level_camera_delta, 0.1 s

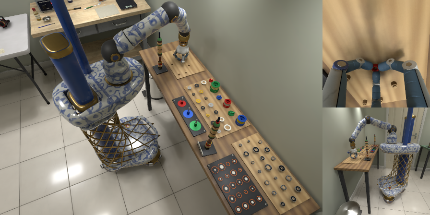R 140 973 1144, -1 100 0, 91 1 -42, 13, tips 0 -17 131, 11 7 130, -12 7 130. Base. Camera 1760, -1 81 59, 100 1 0

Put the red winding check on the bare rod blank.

R500489500500500500487t500505498i495497498m505497497 B500500500
